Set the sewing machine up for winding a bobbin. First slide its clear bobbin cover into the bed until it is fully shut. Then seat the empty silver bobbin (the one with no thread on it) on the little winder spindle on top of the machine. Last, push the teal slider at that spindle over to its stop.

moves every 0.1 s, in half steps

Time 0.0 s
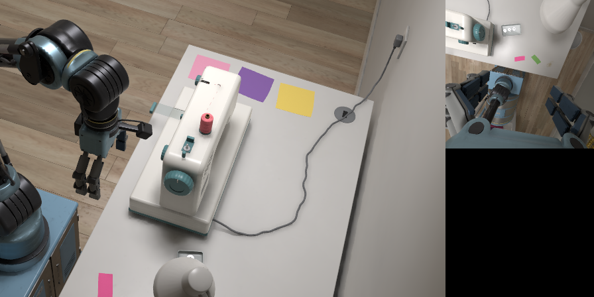C551 R474770444500600500471500404120

R497498500500500500460
R496502507500498500460
R498510519500494500460
R499526543500488500460
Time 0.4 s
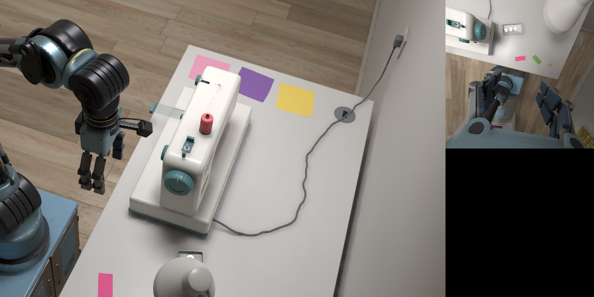C551 R474772446500600500473500404072

R501542565500480500460
R500552585500476500460
R501558594501474498460
R501560597501472498465
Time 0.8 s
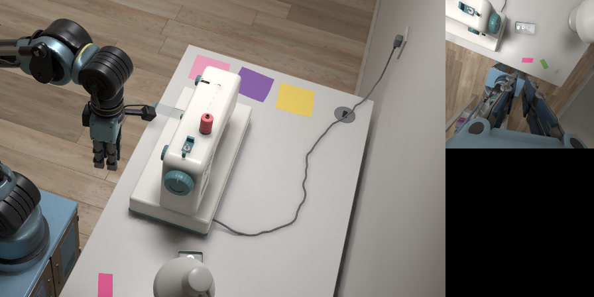C551 R475784464500600499490499400016

R501560597501472498500
R501560597503472500500
R501560597503472500500
R501560597503472500500
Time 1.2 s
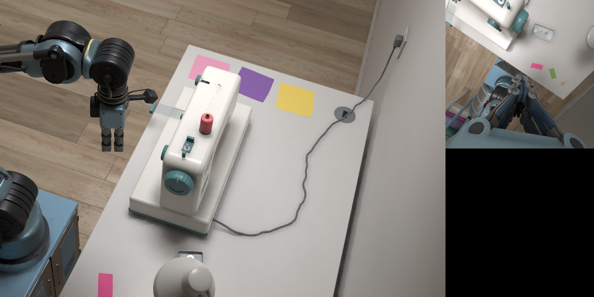C551 R476797483500600499510499401000

R500560598503472500500
R500562598503472500500
R502562599503472500500
R502560599503472500500
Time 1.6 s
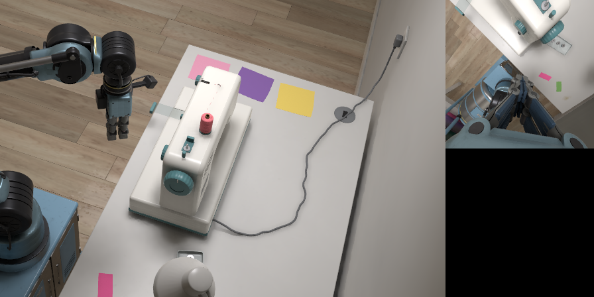C551 R476810503500600499530499405000

R502560599503472500500
R503560598503472500500
R503562598504472501500
R502560599504472501500
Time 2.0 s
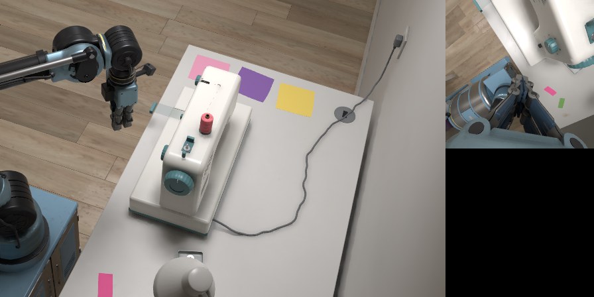C551 R477823523500600499548499413000

R500560598503472500500
R500560598503472500500
R502562599503472500500
R503562598502472501500
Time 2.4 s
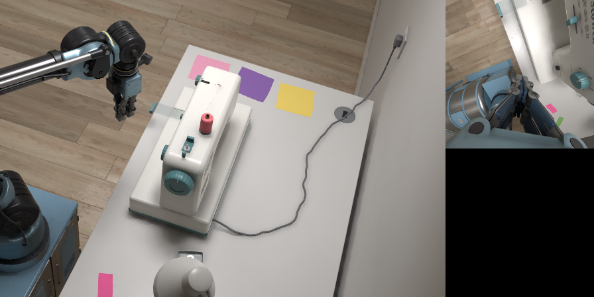C551 R477836542501600499565499424000

R503562598502472501500
R503560598502472501500
R502560599503472500500
R502562599503472500500
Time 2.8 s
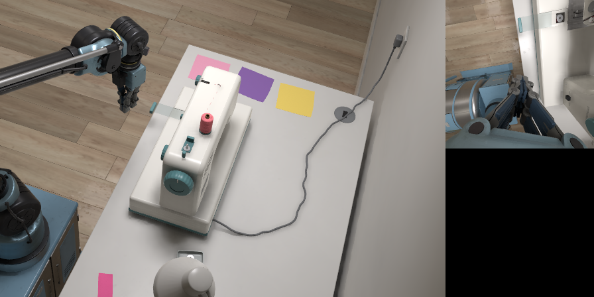C551 R478849562501600499579499438000

R501562597502472501500
R503562598502472501500
R503562598502472501500
R504562596502472501500
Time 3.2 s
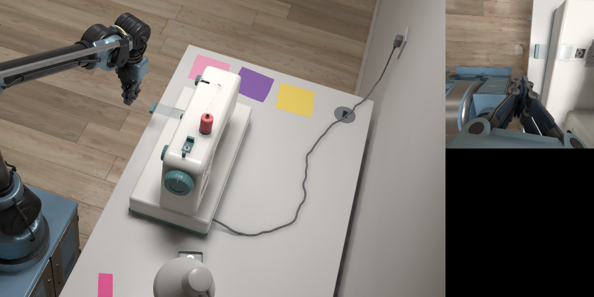C551 R479862582501600499589499455000

R505564595502472501500
R512568580502476501500
R526574557502482501500
R530564530502490501500
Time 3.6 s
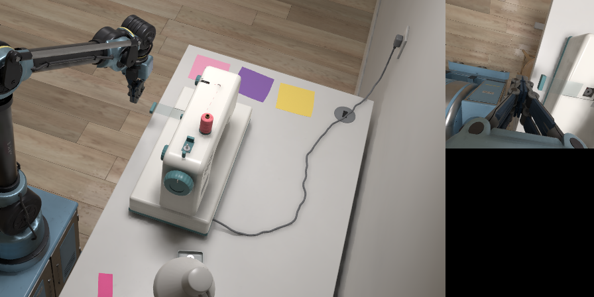C551 R482877596500600499595500470000

R525546510
R514524501501498498500
hold
R500500500
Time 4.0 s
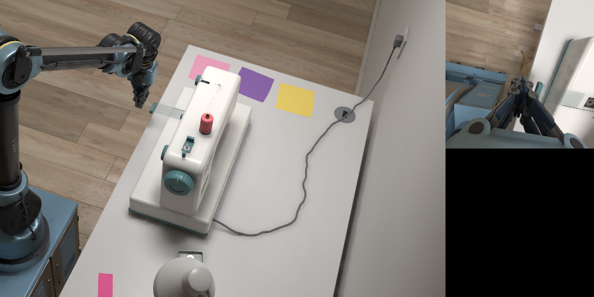C551 R485882597500600500596500471000

hold
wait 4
R496496502
hold
hold
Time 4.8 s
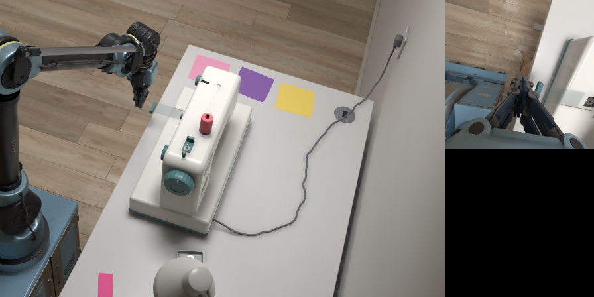C551 R485881597500600500596500471000

hold
R509506495
R522510489
R535510485
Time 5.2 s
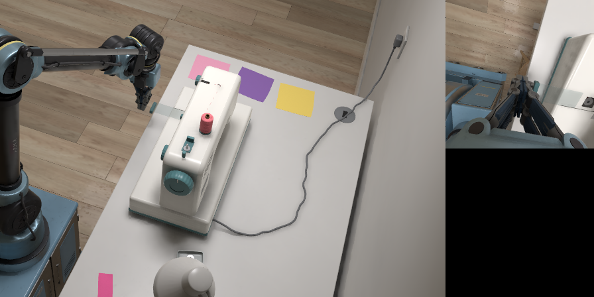C551 R488883595500600500596500471000

R542506483
R545504483
R547500484
R540500489
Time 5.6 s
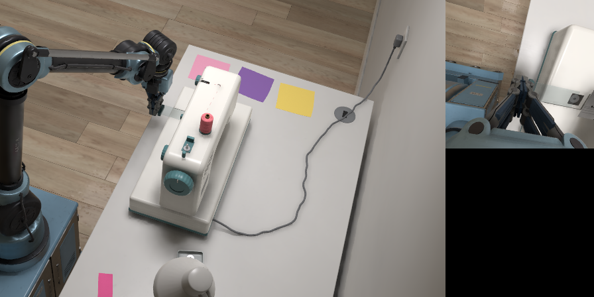C551 R498884592500600500596500471000

R530498491
R522498492
R518498494
hold
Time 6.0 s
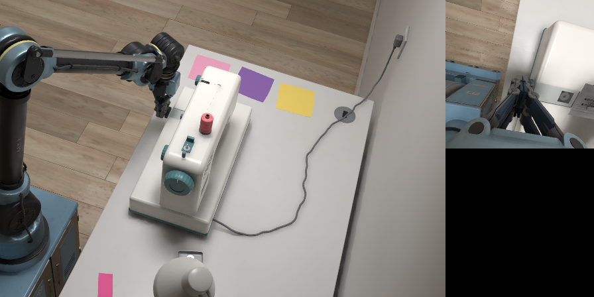C551 R502884590500600500596500471000

hold
hold
R489492501
R474482497500500500530
R454474481500498500500
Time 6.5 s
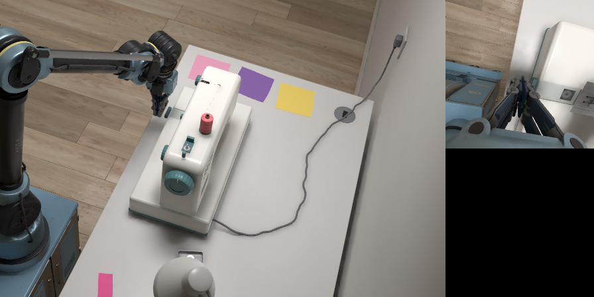C551 R499882589500600500596500471009

R443474459500496500500
R447484429503494500500
R456494405503490500500
R462500392503488500500
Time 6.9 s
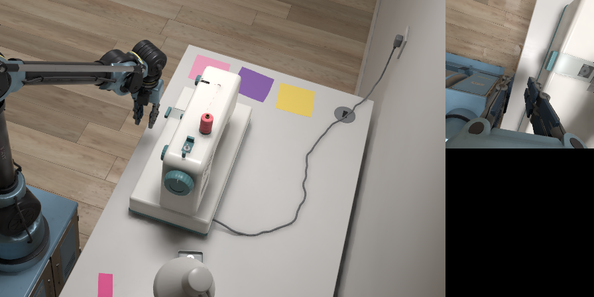C551 R490879573500600502597500477030

R464500388503488500500
R464500388503490500500
R464500388500490500500
R464502388500490500500
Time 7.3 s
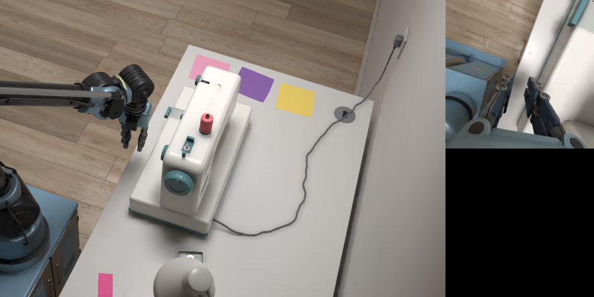C551 R483880550500600504599501484030

R464502388500488500500
R463500387501488498500
R464500388501488498500
R463500387500490500500
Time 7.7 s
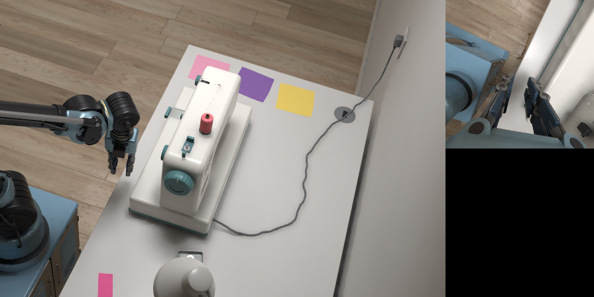C551 R476880527500600507600501493030

R464500388500490500500
R471500394498488499500
R478500397498488499500
R494500400500490500500
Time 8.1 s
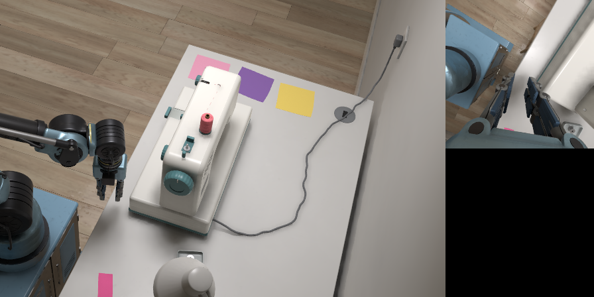C551 R471881505499600509600501501030

R511502401500490500500
R534504404498490499500
R556506412
R580506424
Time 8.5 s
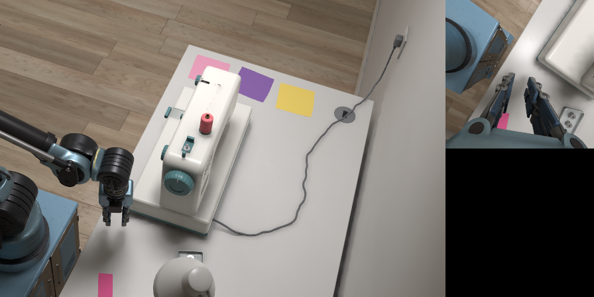C551 R479883486499599510600500506030

R599506439
R609506452
R612506460
R613508463
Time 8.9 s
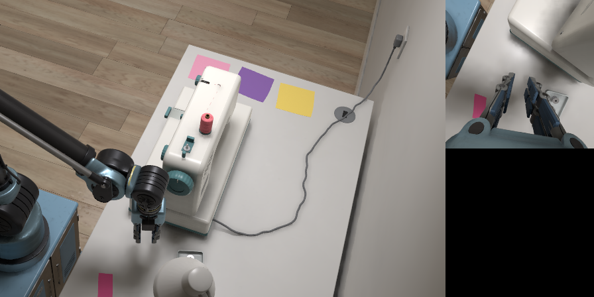C551 R501884476499600509600500506030

R611510462
R609514465
R602520467
R585520471
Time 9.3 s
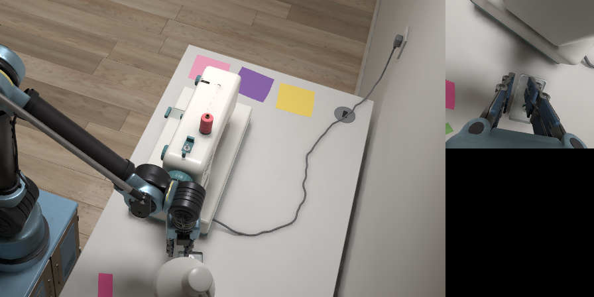C551 R523888469499600509600501506030

R560518480
R533510488
R514504496
hold
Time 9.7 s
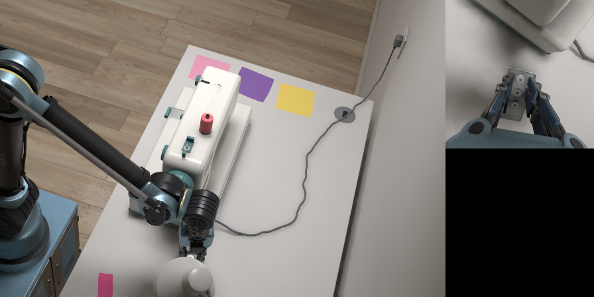C551 R530891467499600509600500506030

hold
hold
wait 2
R500504500
R500514500
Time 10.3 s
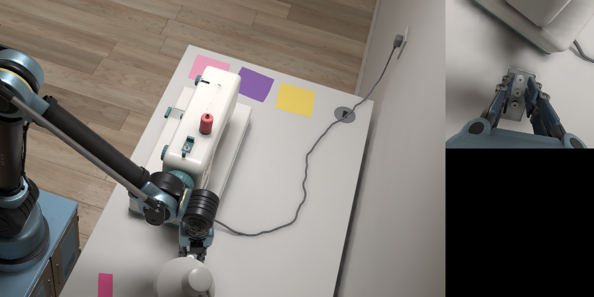C551 R530891467499600508600500506030

R500520500
R500520500
R500516500
R497512500
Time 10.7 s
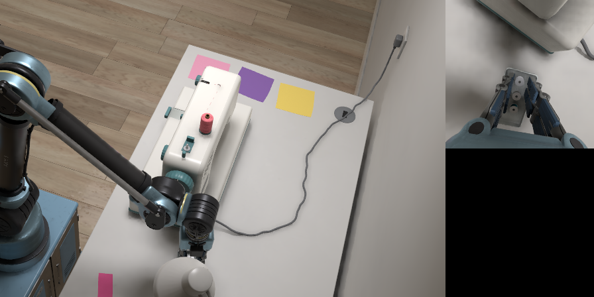C551 R531896467499600509600500506030

R497506500
hold
hold
R499498502500500500470
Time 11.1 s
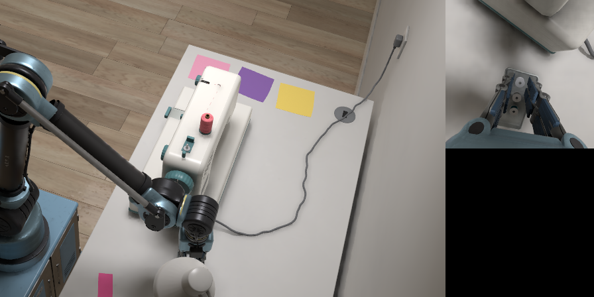C551 R530897467499600509600500506030

hold
hold
hold
hold
hold
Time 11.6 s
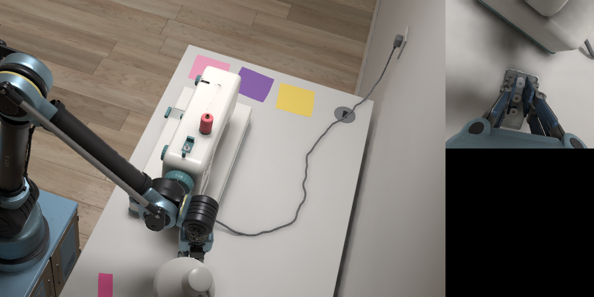C551 R530897467499600509600500506019

R498482499
R498464499
R495444493500502500500
R494428488500506500500
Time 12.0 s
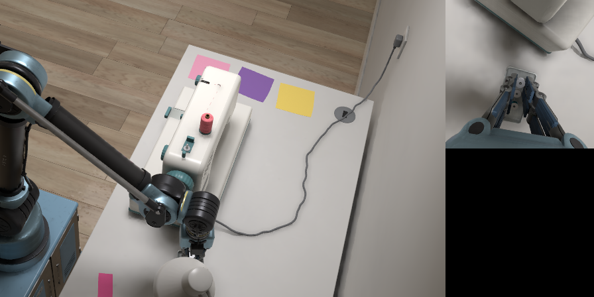C551 R530891466499600509600500505019

R488408483500510500500
R484396485500512500500
R479392501500514500500
R476392519500514500500
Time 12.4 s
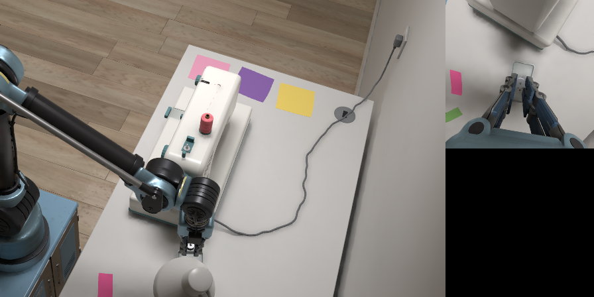C551 R528871464500600509600501497019

R473392533498514499500
R472392534501514498500
R472394537501512498500
R472394537500512500500
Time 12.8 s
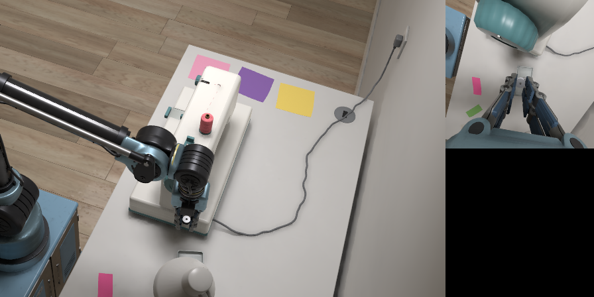C551 R523849471501600509599500488019

R472394537500512500500
R473394540502514501500
R476398545503514500500
R480404556501514498500
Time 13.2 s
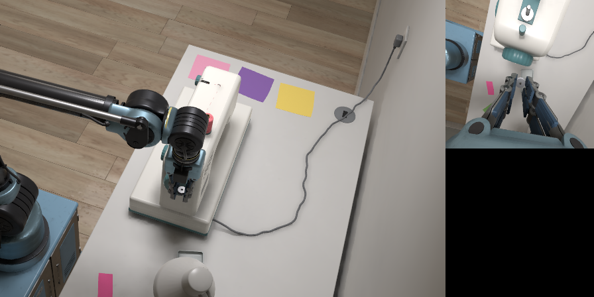C551 R517827479502600508598500478019

R490418572500512500500
R499434590500510500500
R511460597
R517482596
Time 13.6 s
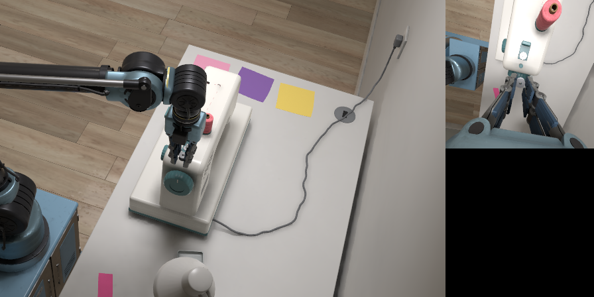C551 R517814495503600507596500471019

R515498574
R509500546
R504500524
R503500513
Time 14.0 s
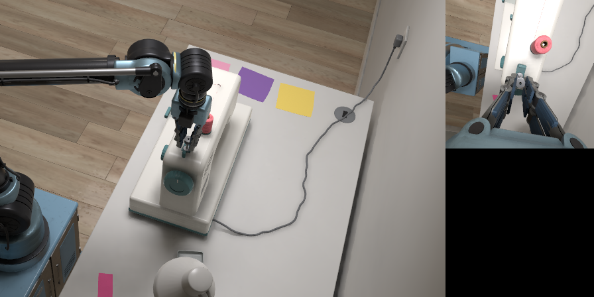C551 R520814506502600508596500472019

R501500506
hold
hold
hold
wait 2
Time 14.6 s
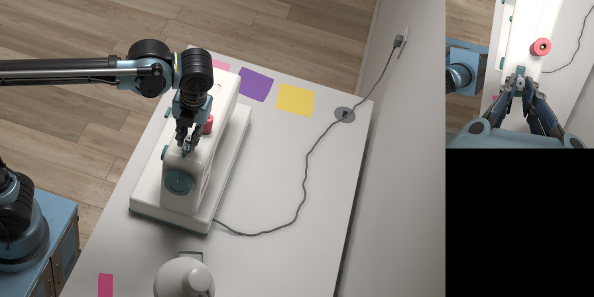C551 R520814506502600508596500471019

hold
R496506502
R493514502
R493514502
R494510501
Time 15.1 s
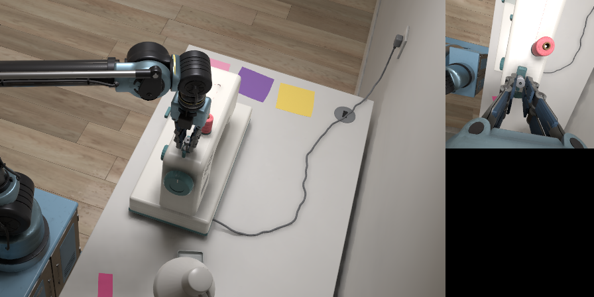C551 R519817506503600508596500471019

R496508502
R497508500
R499512502
R497514500
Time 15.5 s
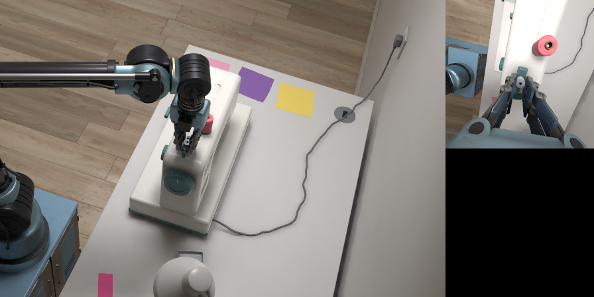C551 R519819506503600508596500471019

R497516500
R497514500
hold
hold
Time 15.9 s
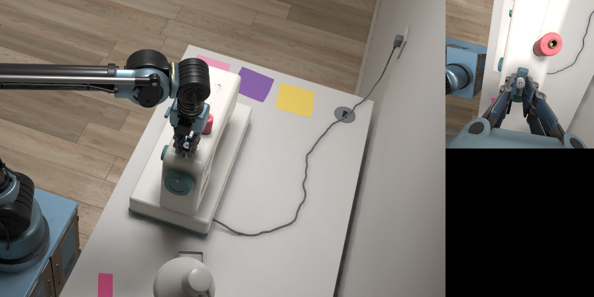C551 R519822506503600508596500471019

hold
R496500502500500500511
hold
hold
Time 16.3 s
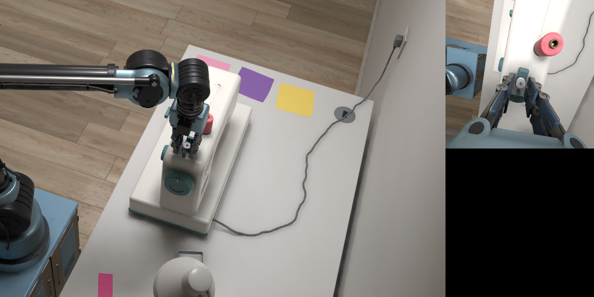C551 R519822507503600509596500471030

hold
R499490502
R499478502
R498472506500496500500
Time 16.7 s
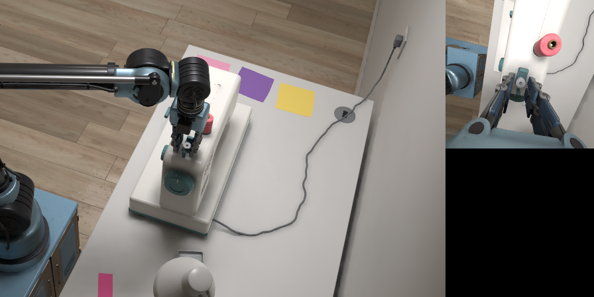C551 R519820507502600509596500471030

R496474512497488500500
R494482521497480500500
R492492532496470499500
R490498538494466501500
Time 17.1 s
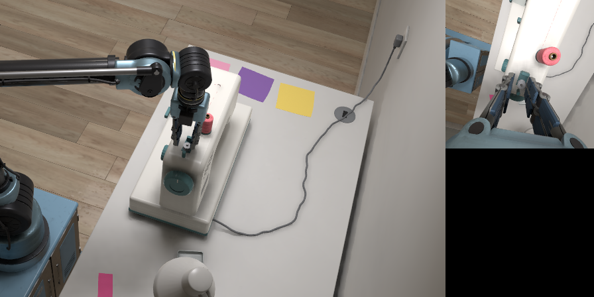C551 R518817510502600507599499485030

R490500538494464501500
R491500536494464501500
R490500538496464499500
R491500536496466499500
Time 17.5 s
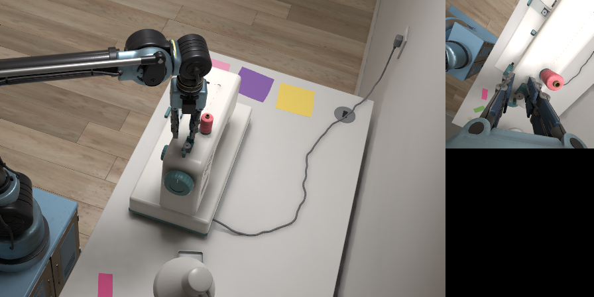C551 R517817518500600502599500511030

R490500531496470499500
R495506522497478500500
R497516510
R500520500
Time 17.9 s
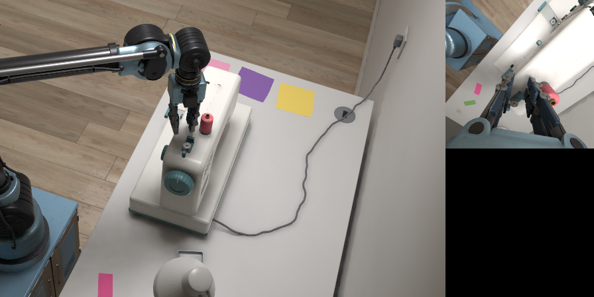C551 R516819522500600500596500527030

R499514494
R498508490
R496502489
R493498489
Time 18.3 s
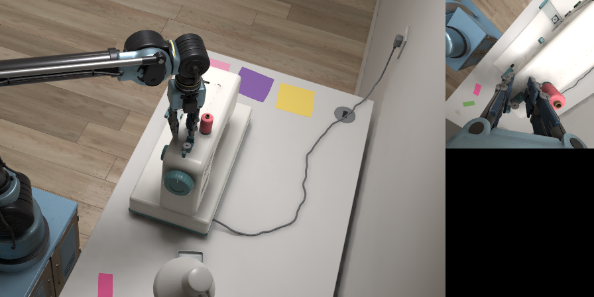C551 R516822521500600500596500526030

R493498489
R495498491
hold
hold
